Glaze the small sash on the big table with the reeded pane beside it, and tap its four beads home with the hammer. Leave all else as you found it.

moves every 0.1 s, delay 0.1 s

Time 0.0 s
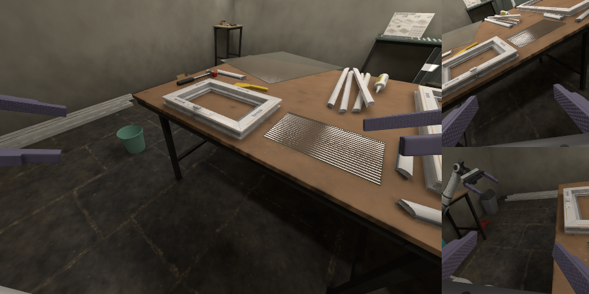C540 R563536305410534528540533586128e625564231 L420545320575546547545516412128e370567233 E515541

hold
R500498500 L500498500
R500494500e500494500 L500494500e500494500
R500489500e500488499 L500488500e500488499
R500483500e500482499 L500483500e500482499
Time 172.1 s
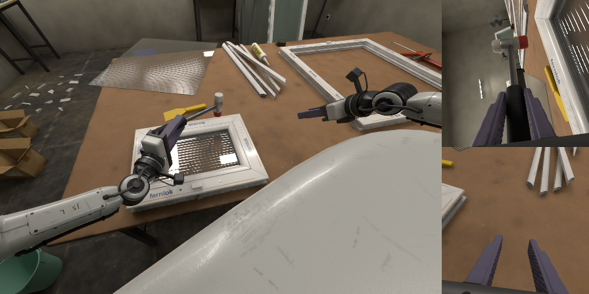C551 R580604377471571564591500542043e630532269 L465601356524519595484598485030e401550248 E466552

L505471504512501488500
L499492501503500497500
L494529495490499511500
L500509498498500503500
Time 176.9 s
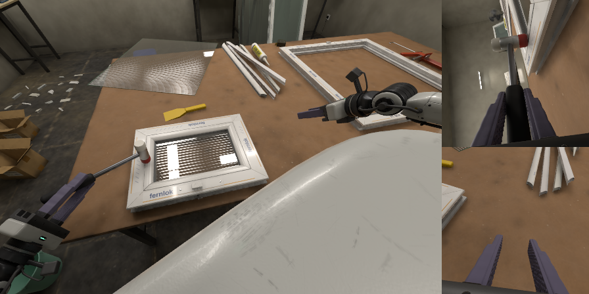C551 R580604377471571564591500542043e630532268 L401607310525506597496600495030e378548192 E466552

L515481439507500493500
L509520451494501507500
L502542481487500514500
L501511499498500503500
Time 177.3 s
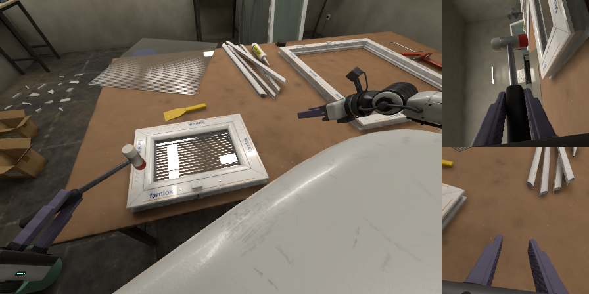C551 R580603377471571564591500542043e630532269 L404605292524506597495600495030e378545179 E466552

L503471502512501488500
L500491501504500497500
L498530498491499510500e499498502
L500510499498500502500
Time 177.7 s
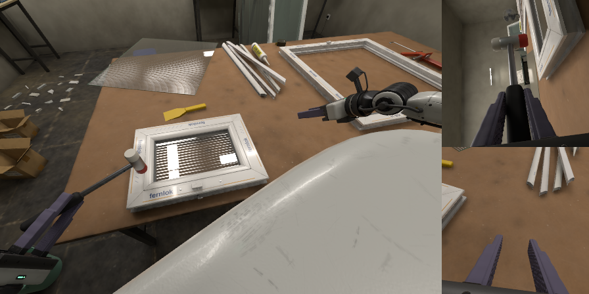C551 R580603377471571564591500542043e630532269 L405606292524507597495600494030e378545179 E466552

L502474501510501489500
L500491501502500498500
L499527498491499510500
L499507499499500502500
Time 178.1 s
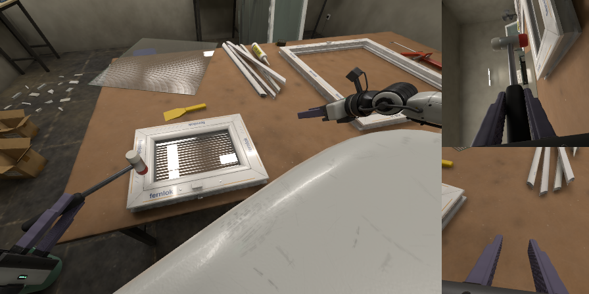C551 R580603377471571564591500542043e630532269 L404607292524508597494600493030e378545178 E466552

L502470501511500488500
L502463503511500488500e499495499
hold
hold
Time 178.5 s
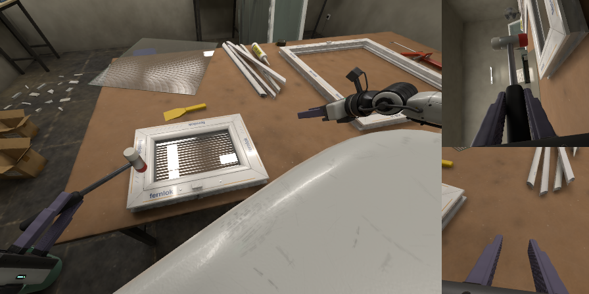C551 R580603377471571564591500542043e630532269 L405599292524497597503600502030e378545179 E466552

hold
L499493498505499498500
L499494497505498499500
L498521498496498508500
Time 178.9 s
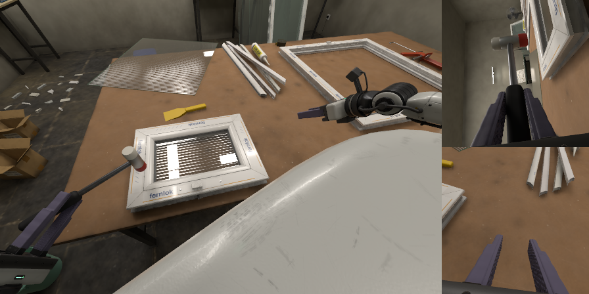C551 R580604377471571564591500542043e630532268 L405598292523495597503600505030e378545178 E466552

L499541498488499515500
L500510499498500502500
L501469501512501488500
L500491501503500497500
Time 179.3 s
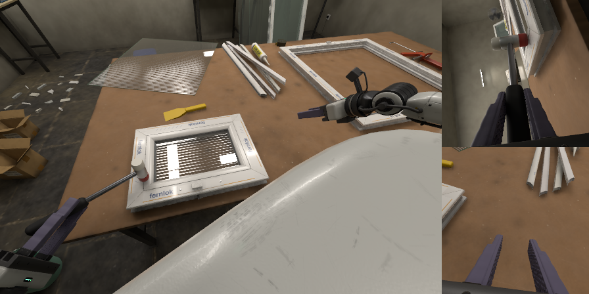C551 R580603377471571564591500542043e630532268 L405605291522502597495600499030e378546178 E466552

L499529499490500510500e499497502
L500509499498500502500e499498502
L502473501511500489500e500501500
L500493500503500498500e500500499
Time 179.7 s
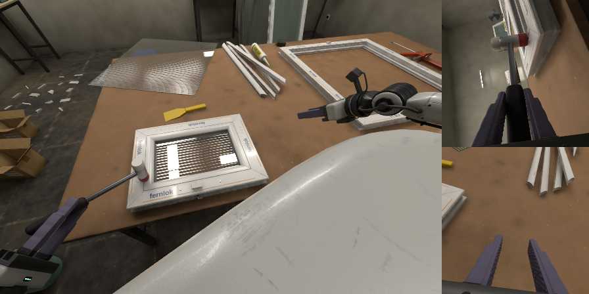C551 R580604377471571564591500542043e630532268 L405606291523504597494600498030e378546178 E466552

L499527498491500510500e499498502
L500506500499500502500
L500468507512500487500
L493460537513500487500
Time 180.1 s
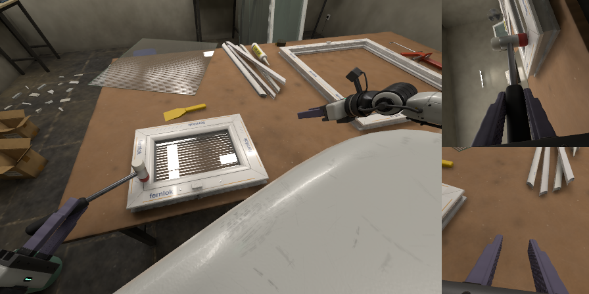C551 R580603377471571564591500542043e630532268 L405606292523504597494600497030e378546179 E466552

L487482560
L489520546494500507500e498505538
L495542516486499514500
L499510499497500502500
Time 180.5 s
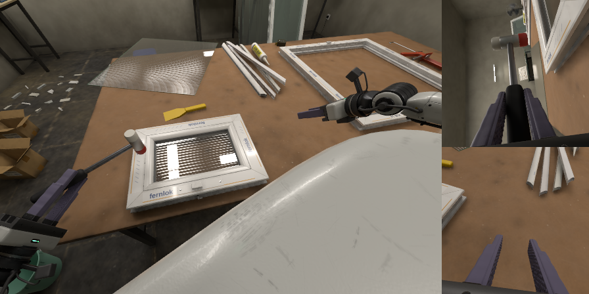C551 R580604377471571564591500542043e630532268 L400605309522505597493600497030e377548192 E466552

L501470499512500488500
L500493501503500498500
L500530499490500511500
L500509498498500502500
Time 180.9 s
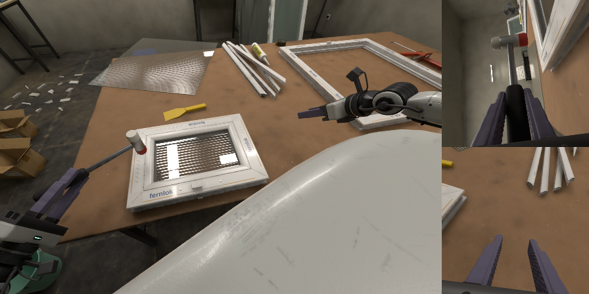C551 R580603377471571564591500542043e630532268 L400606310522506597492600495030e377548192 E466552

L501474500510500489500e500500502
L500492501503500498500
L499527499491500510500
L500508499499500502500
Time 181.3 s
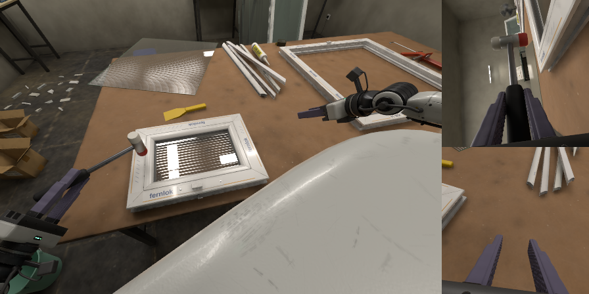C551 R580603377471571564591500542043e630532268 L400607309522507597491599495030e377548192 E466552

L500469506512500487500
L493460537513499486500
L487481561506500494500e506507551
L489520546493500507500
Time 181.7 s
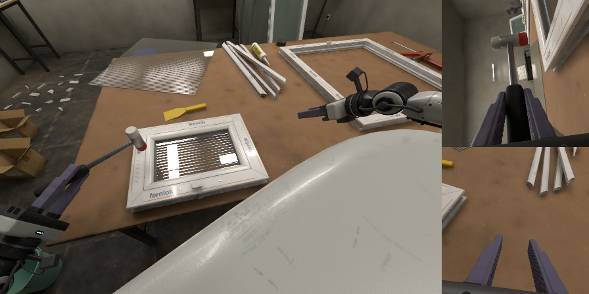C551 R580603377471571564591500542043e630532269 L398598320522494597502600506030e378550204 E466552

L494541516487500514500
L499512498498500503500
L501470500512500489500
L499492501502499497500
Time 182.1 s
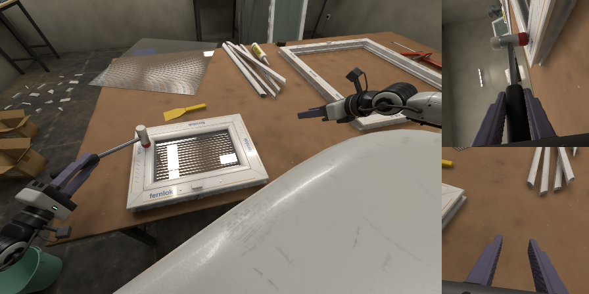C551 R580604377471571564591500542043e630532269 L396602328522499597497600501030e379551207 E466552

L499529498490500510500
L500509498498501502500e500498503
L502474501510500490500
L500492501503499498500
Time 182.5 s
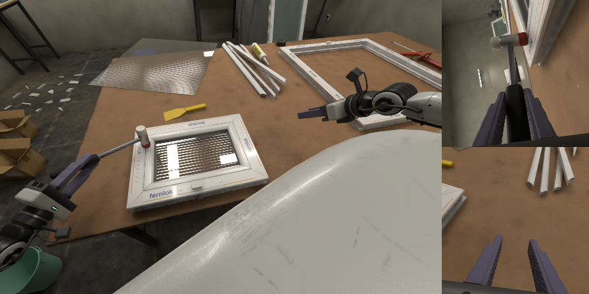C551 R580603377471571564591500542043e630532268 L396606327523504597494600497030e379550207 E466552

L499527498492500509500
L500508498499501501500
L501468501511500488500
L501462502512499488500
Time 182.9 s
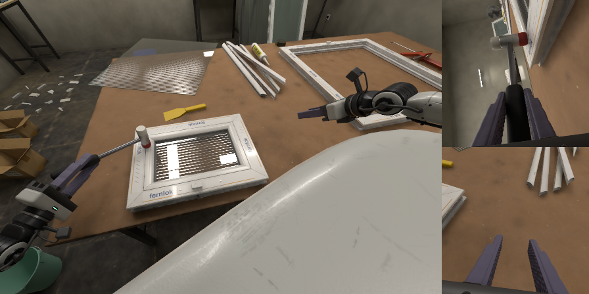C551 R580603377471571564591500542043e630532268 L396606327523505597494600497030e379551207 E466552

hold
L501499500
hold
L501497500502500498500
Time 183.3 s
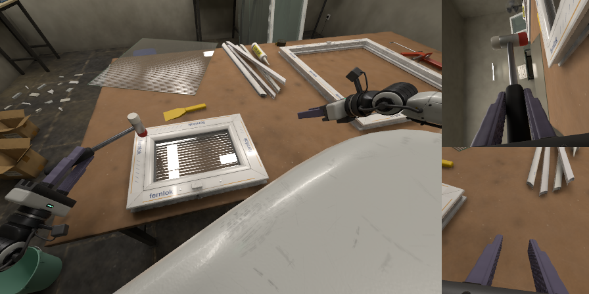C551 R580603377471571564591500542043e630532268 L396599328522496597501600504030e379551206 E466552

hold
L499496502500499496500
L496494505497496492500
L492490509493493488500e497489496
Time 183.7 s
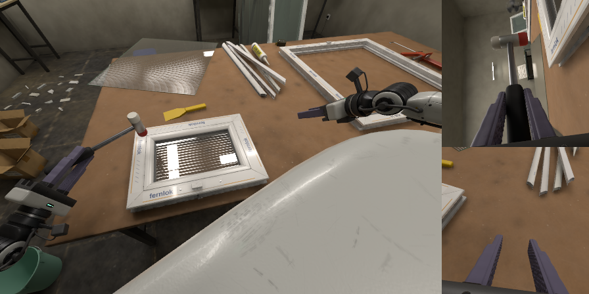C551 R580603377471571564591500542043e630532268 L396599328520497598504600502030e379550206 E466552

L490489512489490483500
L489491514487488480500
L490496514487489478500
L490499513489489477500e499484512
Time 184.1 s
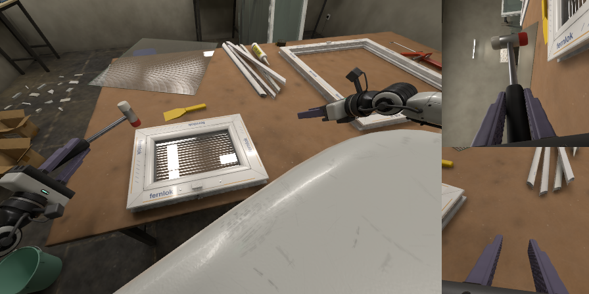C551 R580604377471571564591500542043e630532269 L391596334504515599529595485030e378546205 E466552

L491501514490488476500e500478520
L492505514490487475500e502478522
L492508514491487474500e504483522
L492510515492487474500e506489522
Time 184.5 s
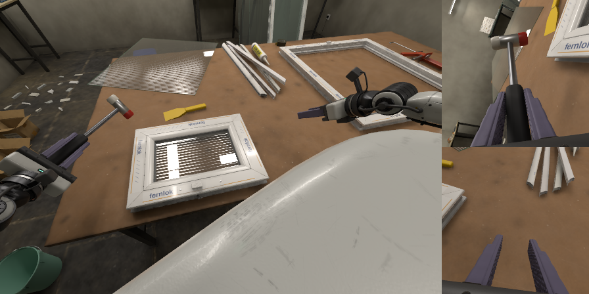C551 R580603377471571564591500542043e630532268 L386599341492536593567571478030e379534216 E466552

L492514515494488473500e507496521
Re501499500 L492516515496487473500e508503519
L492522513496487473500e507512516
L493524513497487474500e508518517
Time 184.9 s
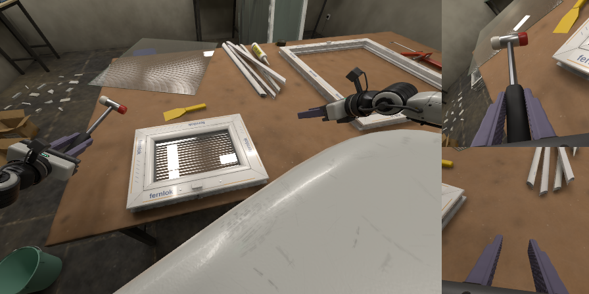C551 R580604377471571564591500542043e630532268 L382608347491550586592537488030e383532227 E466552

L493527513499488475500e508526513
L495524512501489479500e508527511
L496521508501492484500e506526506
L498514506502495490500e504523503
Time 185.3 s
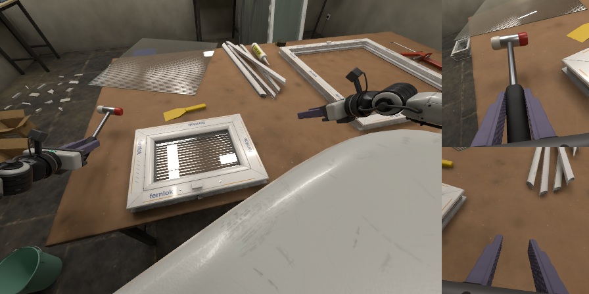C551 R580603377471571564591500542043e630532268 L379619352494555583600505504030e387540234 E466552

L499514502502498496500e503521499
L500515500502499499500e503521498
L500516499e503522496
L501516500e504523496
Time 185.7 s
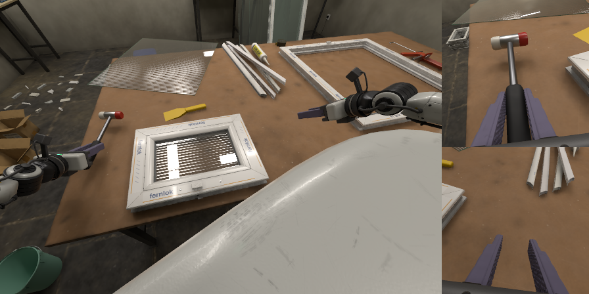C551 R580604377471571564591500542043e630532268 L378626353494556583600501506030e389548235 E466552

L501515500e504522496
L500510500e503518497
L500504499e501510496
L501499500501500502524e499505496
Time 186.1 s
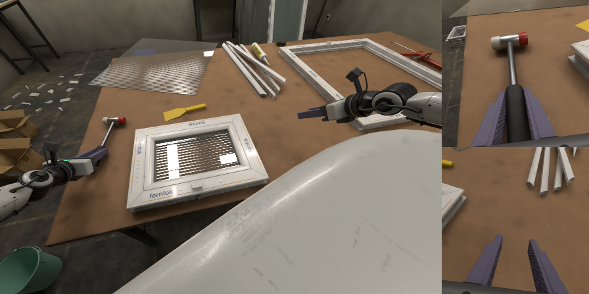C551 R580604377471571564591500542043e630532268 L378632353494556583600501506030e391553235 E466552

Le499504497
hold
hold
hold
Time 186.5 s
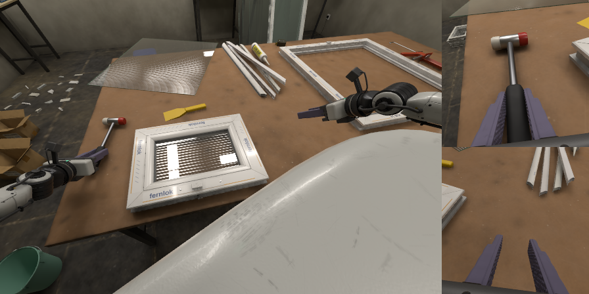C551 R580603377471571564591500542043e630532268 L378632353493556582600503506038e391552235 E466552

hold
L500499500
L500491500
L500482499
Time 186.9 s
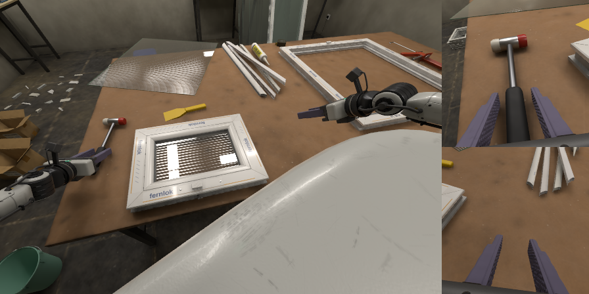C551 R580604377471571564591500542043e630532268 L379630353493555583600503506054e390552234 E466552

L501475497
L501470492
L501468484
L501469478
